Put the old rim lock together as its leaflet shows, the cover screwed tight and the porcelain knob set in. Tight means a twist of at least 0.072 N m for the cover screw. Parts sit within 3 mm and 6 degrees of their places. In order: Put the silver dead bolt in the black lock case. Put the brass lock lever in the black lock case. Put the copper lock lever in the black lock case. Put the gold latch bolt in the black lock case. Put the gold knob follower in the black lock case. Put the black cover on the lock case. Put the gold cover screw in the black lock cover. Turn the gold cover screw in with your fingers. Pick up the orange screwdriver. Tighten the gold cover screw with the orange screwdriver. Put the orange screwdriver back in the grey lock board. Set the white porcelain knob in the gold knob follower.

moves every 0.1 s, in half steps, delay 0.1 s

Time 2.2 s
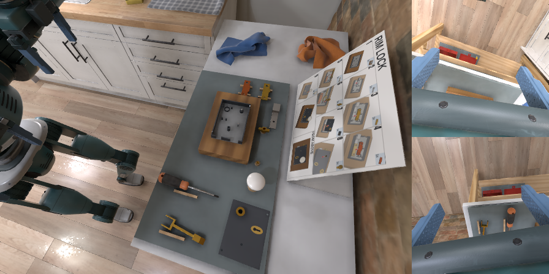C562 R398594288500600499516501599110e381573225 L402582362500600500517500599110e400562428

hold
B504501497
B513504490
B527507479
B540510469
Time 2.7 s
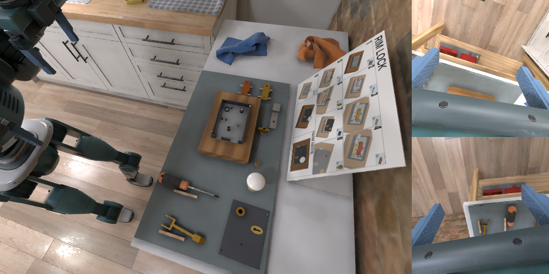C562 R399594287500600499517501598110e382573224 L405582361501600500518500598110e403562428

B551512461
B559514456
B563514453
B562514452
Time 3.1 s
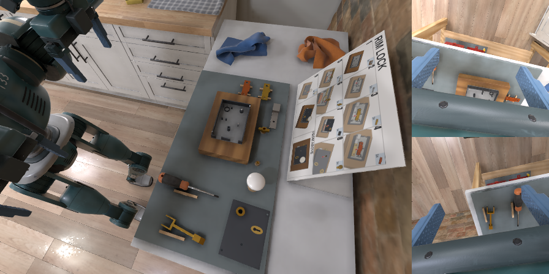C562 R417594280500600499529501596110e390573219 L431582352501600500530500596110e433562419

B559513454
B553512459
B544511466
B533508475
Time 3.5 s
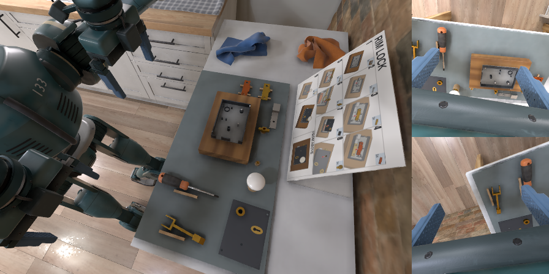C562 R434594269500600499541501591110e400573212 L458582338500600500542500591110e469562405

B519505485
hold
hold
hold
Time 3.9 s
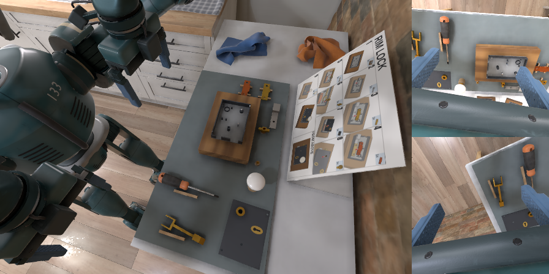C562 R439594265500600499544501590110e404573209 L465582334500600500545500589110e482562398

hold
hold
hold
hold
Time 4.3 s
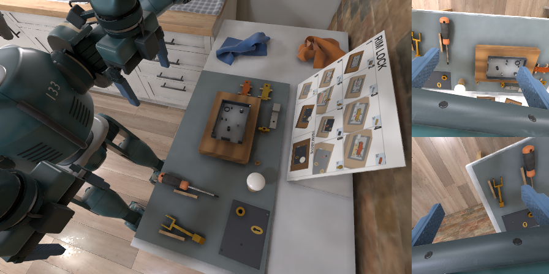C562 R438594265500600499544501590110e404573209 L464582334500600500545500589110e482562398

R491500486e480492490 L516512506500490500460e495502517
R484500473e459486480 L538528515500480500460e487502536
R480500469e449482476 L564546524500466500460e477502557
R483500474e455484482 L584562532500454500500e476510561
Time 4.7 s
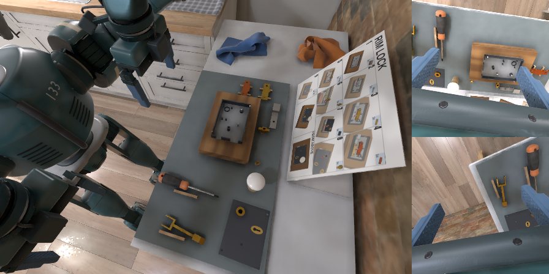C562 R436594262500600499544501590110e400571207 L469586336500600500536500593110e481562402

R489500485e472490489 L597572538501446498500e485528553
Re488496495 L603576540501444498500e493540542
L606578540501444498460
L606578540500442497460
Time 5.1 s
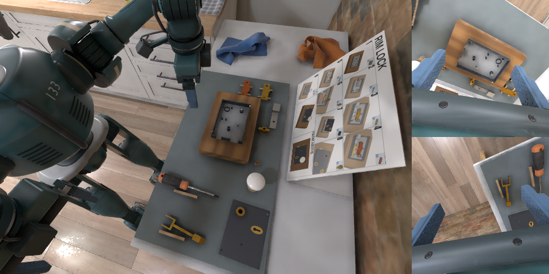C562 R434594259500600500544500590110e394569205 L489600343499600500499500600089e477567412

L603576540500442497460
R501500498501500498500 L603576540501442498463
L604578539501442498500
R500500500 L604578539500442497500
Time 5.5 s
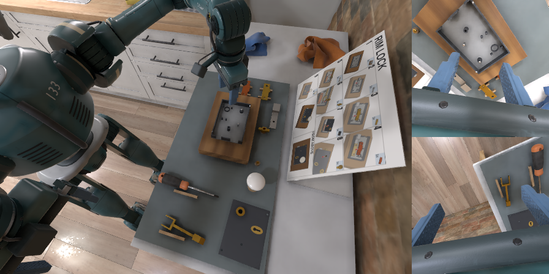C562 R434594259500600500544500590110e394569205 L511616351499600500459499591053e477575416

L604576539500444497500e512518486
L604578539500442497500e517520478
L603576537500442497500e521526470
L600578538501444498500
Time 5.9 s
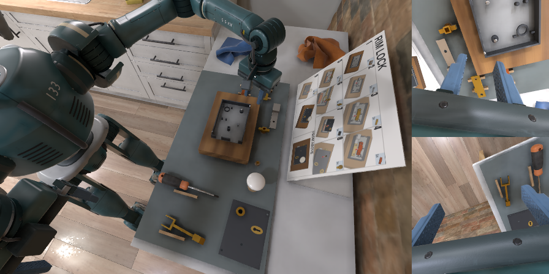C562 R434594259500600500544500590110e393569204 L532632359500600500426500567039e480579413

L597574535501446498500
L587570531500452497500
L564556521500464497500
L540540512500478497500
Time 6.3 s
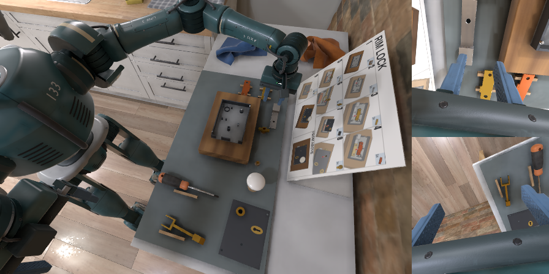C562 R434594259500600500544500590110e393569204 L551647366499600500407499536039e486586404

L519520503500490497500
hold
L501500498
hold
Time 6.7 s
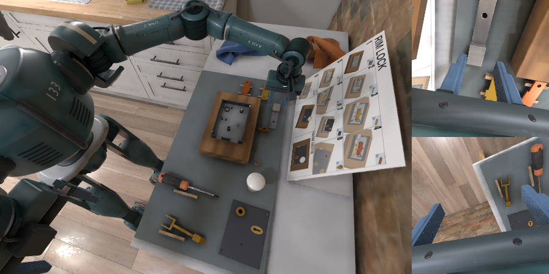C562 R434594259500600500544500590110e393569204 L555650367500600500405500530039e487588399

hold
L504508493
L506518487
L505528486
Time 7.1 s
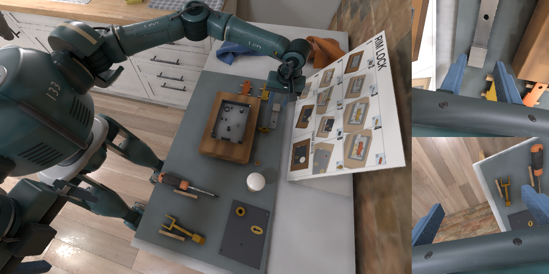C562 R434594259500600500544500590110e393569204 L555651366500600500405500530039e488589399

L502532491
L500530497
L501522498
L501510498
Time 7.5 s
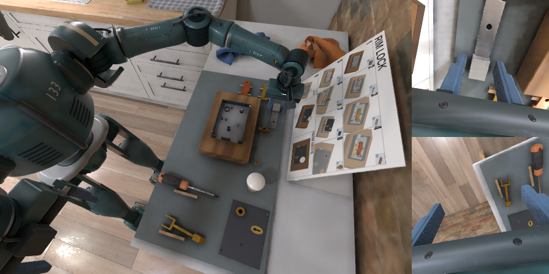C562 R434594259500600500544500590110e393569204 L556657365500600500405500530039e488592396

L500504500
hold
hold
L500500500500500500461
hold
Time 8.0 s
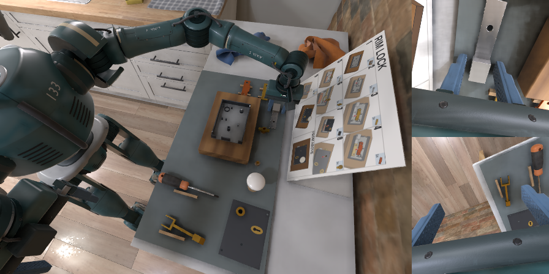C562 R434594259500600500544500590110e393569204 L556658365500600500405500530039e488592396

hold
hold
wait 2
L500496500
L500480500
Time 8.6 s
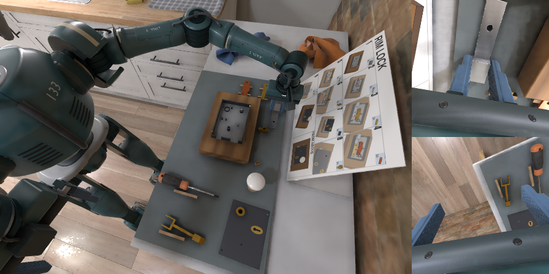C562 R434594259500600500544500590110e393569204 L556658364500600500405500530024e488592396

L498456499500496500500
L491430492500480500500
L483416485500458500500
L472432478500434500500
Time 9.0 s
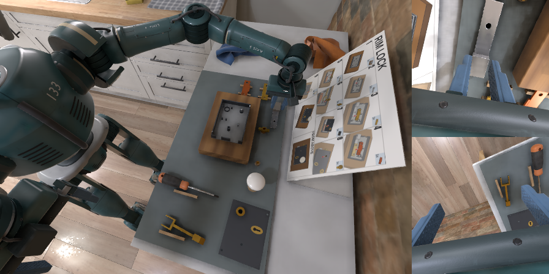C562 R434594259500600500544500590110e393569204 L555650364500600500403500524025e488589397

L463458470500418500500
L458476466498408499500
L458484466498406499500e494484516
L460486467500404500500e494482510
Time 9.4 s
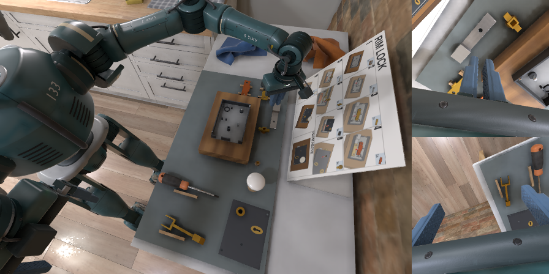C562 R434594259500600500544500590110e393569204 L548640358501600500404501471004e486584401

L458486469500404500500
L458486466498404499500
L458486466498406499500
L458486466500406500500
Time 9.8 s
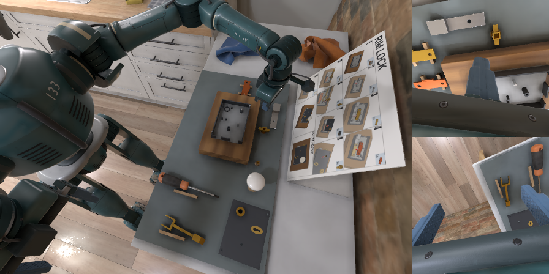C562 R434594259500600500544500590110e393569204 L539637352501600500444501417000e485581403

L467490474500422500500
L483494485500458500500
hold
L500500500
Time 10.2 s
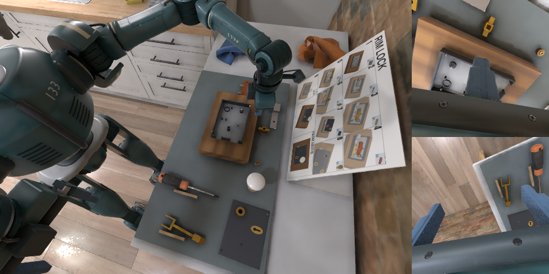C562 R434594259500600500544500590110e393569204 L533634346500600501493501400000e485579404

L500500500500500500539
L505502504500510500500
L511506509500524500500
L521514519500546500500
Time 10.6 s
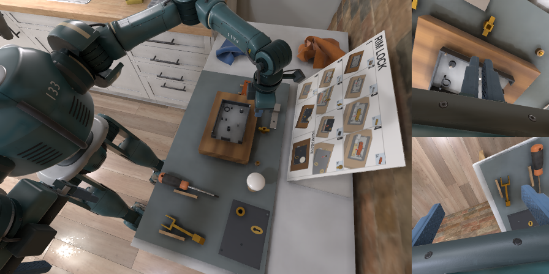C562 R434594259500600500544500590110e393569204 L533634347500600501491501400011e485579404

L531518525500566500500
L537522530500582503500
L539522532500588503500
L540524533500592500500
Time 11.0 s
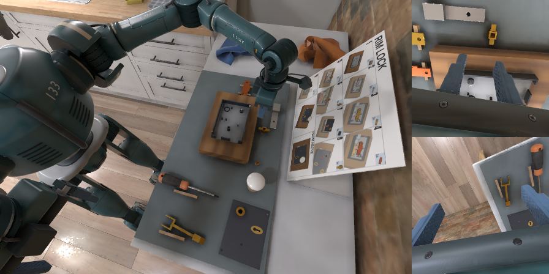C562 R434594259500600500544500590110e393569204 L539638351500600500450500413039e485582403

L540524533500592500500
L540524533500592500500
L540524533500592500500
L540524533502588501500
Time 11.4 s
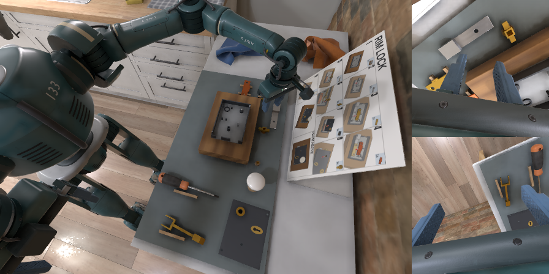C562 R434594259500600500544500590110e393569204 L547643358500600500408500462039e486585402

L537524530502584501500
L528524522500566500500
L518522516500544500500
L509514508500522500500
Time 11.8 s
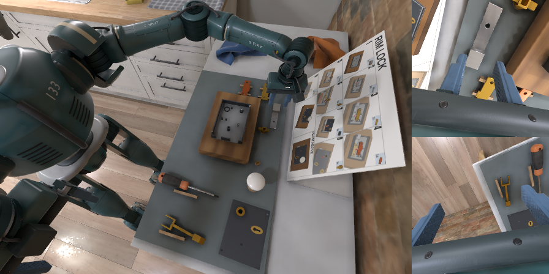C562 R434594259500600500544500590110e393569204 L555648364500600500402500518039e488589398

L503506503500508500500
hold
hold
L500510500500500500500
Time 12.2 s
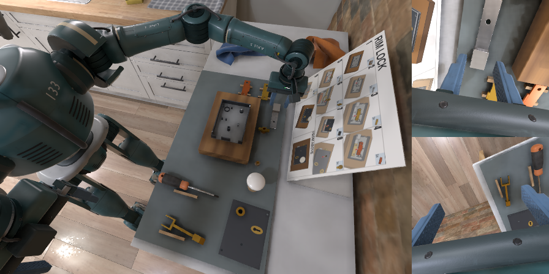C562 R434594259500600500544500590110e393569204 L556650365500600500404500528039e488590397

L498520499500502500500
L498532499
L500534500
L500530500
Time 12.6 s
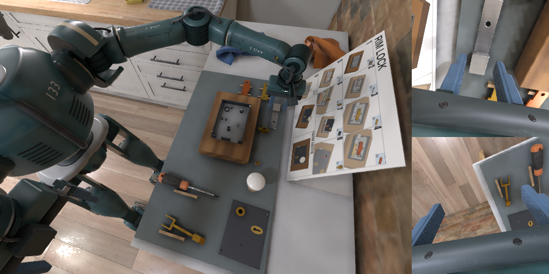C562 R434594259500600500544500590110e393569204 L556654365500600500404500529039e488591396

L500522500
hold
L500504500
hold
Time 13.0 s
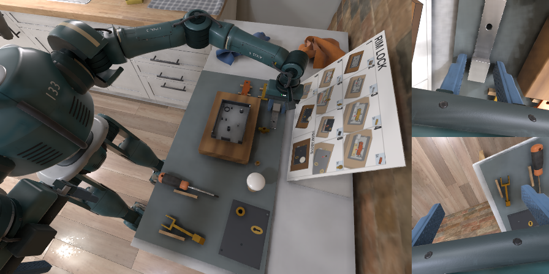C562 R434594259500600500544500590110e393569204 L556658365500600500404500529039e488593396

hold
L500500500500500500461
hold
hold
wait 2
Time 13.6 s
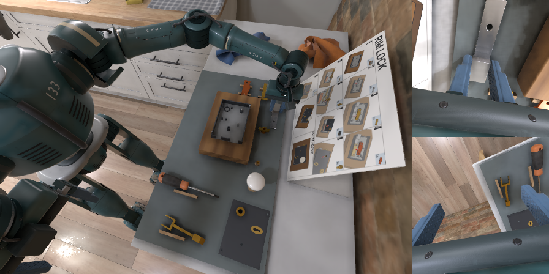C562 R434594259500600500544500590110e393569204 L556658365500600500404500529025e488593396

hold
L500490500
L500470500e500480503
L497444495500490500500
L486420488500470500500
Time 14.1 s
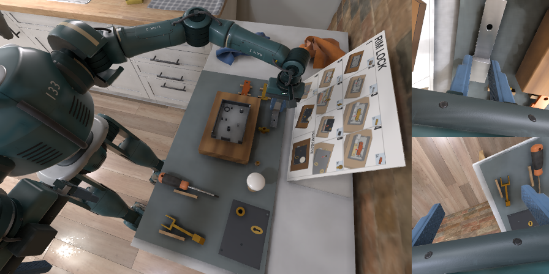C562 R434594259500600500544500590110e393569204 L556655365500600500404500528024e488592396

L476422479501444498500
L466442472500422497500
L460466467498410499500
L458480466499406502500
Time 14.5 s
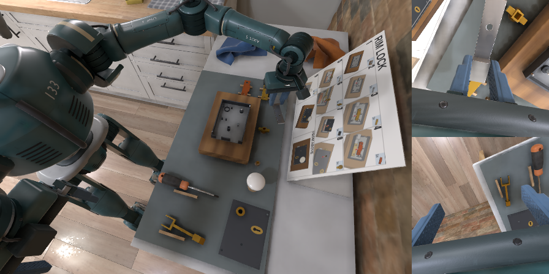C562 R434594259500600500544500590110e393569204 L550641360501600500401501485024e487585400

L457482464500406500500e492482512
L457484464500406500500
L458484466498406499500
L458484466498404499500
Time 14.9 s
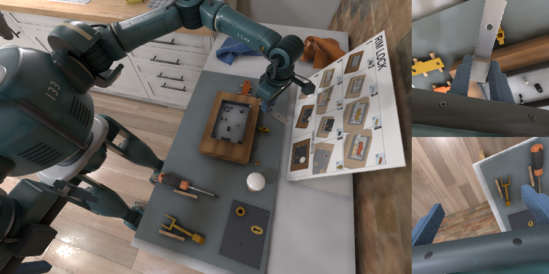C562 R434594259500600500544500590110e393569204 L541638353500600500432500427024e486582403

L458484466498404499500
L458484466500404500500
L458484466500406500500
L458484466500406500500e498482496
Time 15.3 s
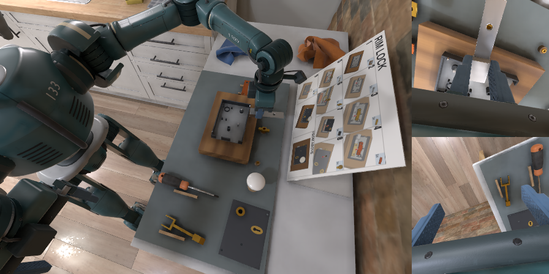C562 R434594259500600500544500590110e393569204 L532635346500600500493500400024e485580404

L458484466498404499500
L458484466498404499500
L458488466500406500500
L458492466500406500500
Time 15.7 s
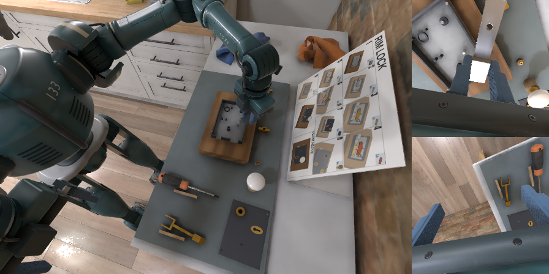C562 R434594259500600500544500590110e393569204 L523631339500600500558500418024e485577404

L460506467500410500500
L464526471498420499500e502494491
L475542480500442500500
L487544491500470500500
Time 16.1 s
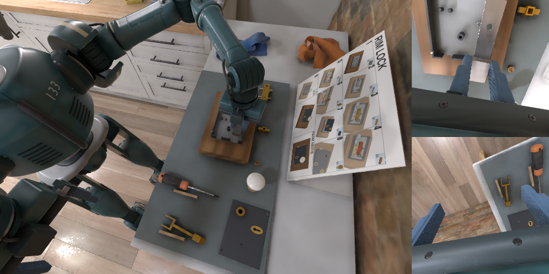C562 R434594259500600500544500590110e393569204 L515635333500600500594500465024e485576401

L495534496
L500516500
hold
hold
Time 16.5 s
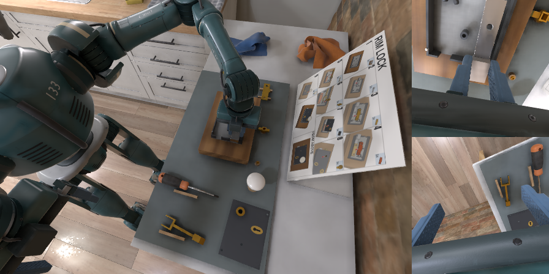C562 R434594259500600500544500590110e393569204 L514640332500600500596500473024e486578401

hold
L499502502
L497506503500502500500
L497510503
L499510502
L499510502
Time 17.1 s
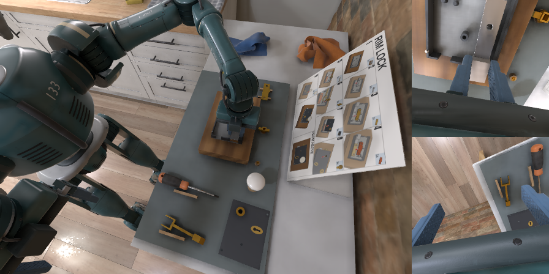C562 R434594259500600500544500590110e393569204 L514642333500600500596500472024e486578401

L499510502
L499510502
L500510500
L500510500
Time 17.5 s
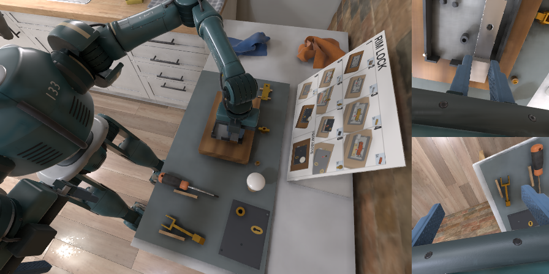C562 R434594259500600500544500590110e393569204 L514644333500600500596500472024e486579401

L500510500
L500508500
L500508500
L500510500
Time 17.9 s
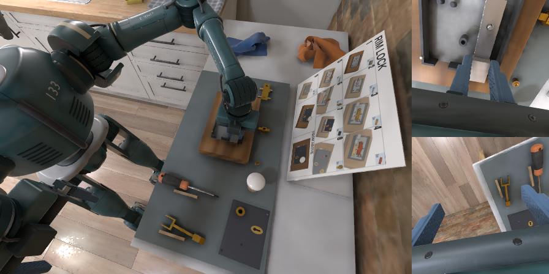C562 R434594259500600500544500590110e393569204 L514646333500600500596500472024e486580401

L500508500
L500504500
L500498500
hold
hold
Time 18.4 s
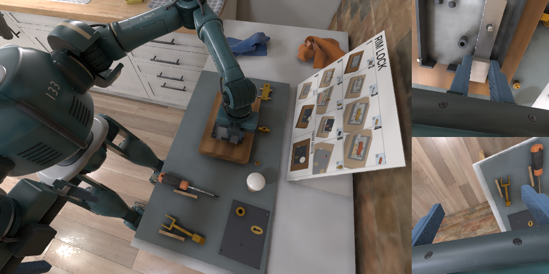C562 R434594259500600500544500590110e393569204 L514647333500600500596500472024e486581401

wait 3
L500500500500500500514
L500500500500500500503
hold
hold
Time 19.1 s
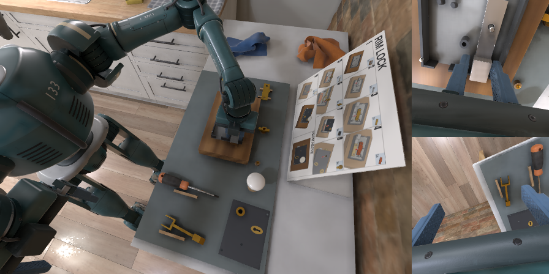C562 R434594259501600500544500590110e393569204 L514647333500600500596500472027e486581401

hold
hold
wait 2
L502480501
L506458508
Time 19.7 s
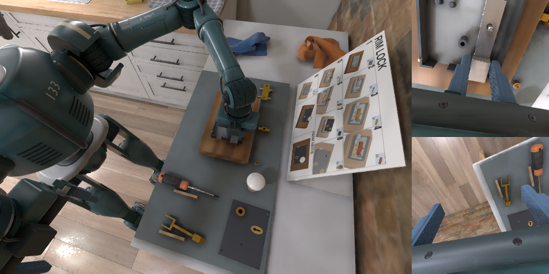C562 R434594259500600500544500590110e393569204 L514647333500600500596500472027e486581401

L527450542
L549460581
L565482605
L571498613
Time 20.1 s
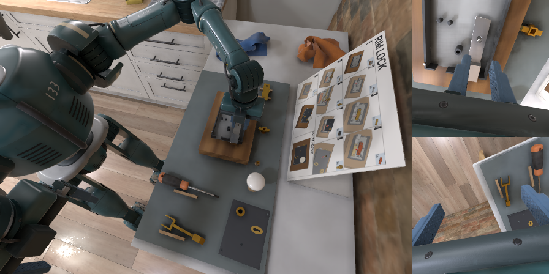C562 R434594259500600500544500590110e393569204 L519639341500600500596500472027e484579407

L571510616
L571514616
L570516615e487504521
L570520615e494504510
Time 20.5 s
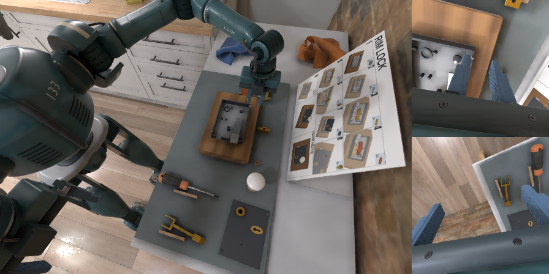C562 R434594259500600500544500590110e393569204 L534640364500600499596500472027e479582415

L565530605501502498500
L555546591
L536550556
L516544525
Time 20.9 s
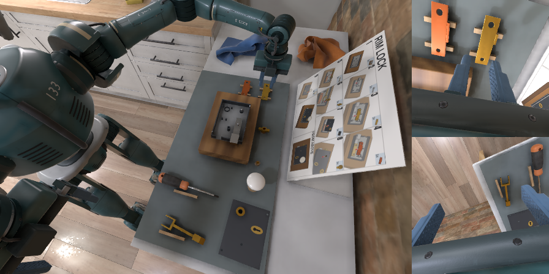C562 R434594259500600500544500590110e393569204 L548646386500600499596500471027e479585416

L503526503
hold
hold
hold
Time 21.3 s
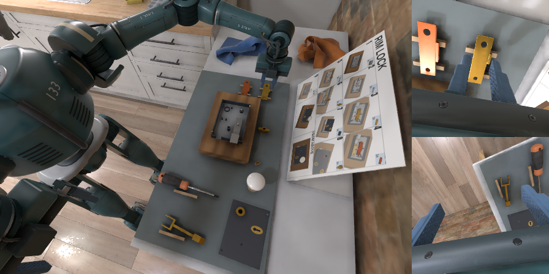C562 R434594259500600500544500590110e393569204 L550652389500600500596500471027e480587415

L503508497502500501513
L502514494
L502520494
L501520498
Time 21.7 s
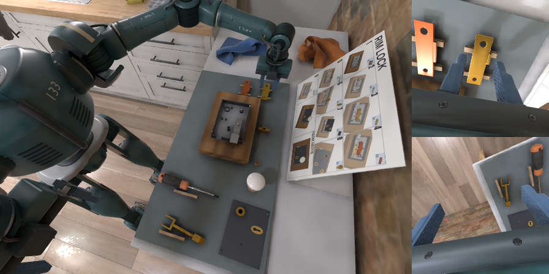C562 R434594259500600500544500590110e393569204 L550654388500600500596500471040e481587414

L501518498
L501514498
L500510500
hold
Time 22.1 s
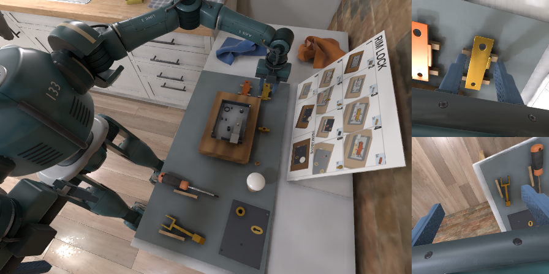C562 R434594259500600500544500590110e393569204 L550658388500600500596500471040e481589413

hold
hold
L500498500500500500460
hold
hold
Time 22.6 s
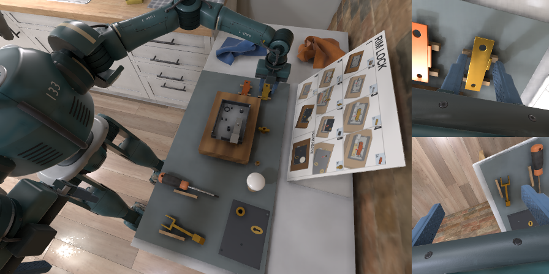C562 R434594259500600500544500590110e393569204 L550658388500600500596500471033e481589413

hold
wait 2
L498488499
L498468499
L494448489500522500500
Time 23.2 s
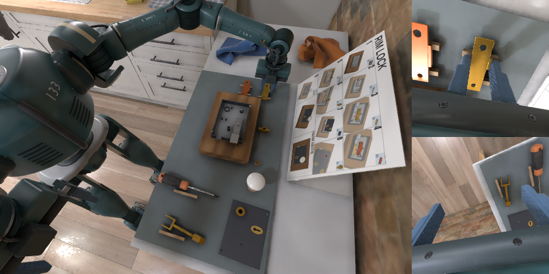C562 R434594259500600500544500590110e393569204 L550657388500600500596500471027e481589413

L481438476500556500500
L471446464499582502500
L468462461499594502500
L468476458500598503500
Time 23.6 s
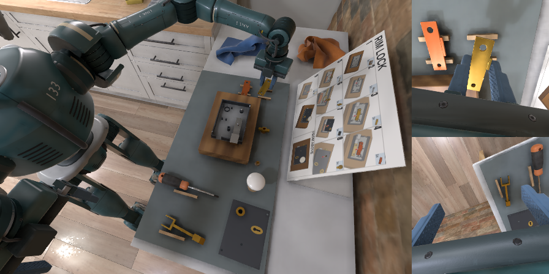C562 R434594259500600500544500590110e393569204 L547646384500600500580500440027e479585416

L468482458500600503500e496490505
L466482457499600502500e495488506
L466482457499600502500
L465484458499600502500
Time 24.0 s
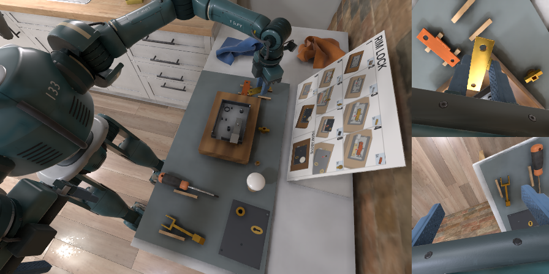C562 R434594259500600500544500590110e393569204 L540641375500600500522500402027e478583418

L466482457499600502500
L466482457499600502500
L466482457500600500500
L466484457502600501500e502492494
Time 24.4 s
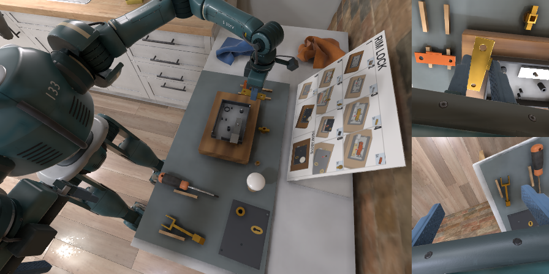C562 R434594259500600500544500590110e393569204 L532638367500600500452500412027e478582418

L466484460500598503500e504490493
L466486457500598503500e504492493
L465490458499600502500e505496491
L468504461499596502500e505500491
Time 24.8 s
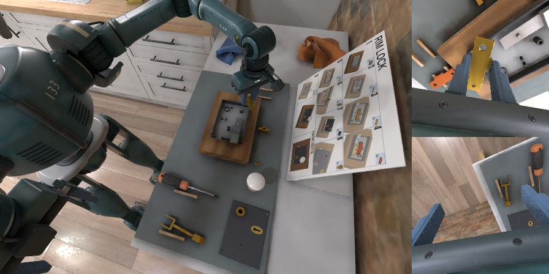C562 R434594259500600500544500590110e393569204 L525634358500600500406500466027e479581417

L471526464499586502500e508506488
L478544473502562501500
L489550488500532500500
L497536497
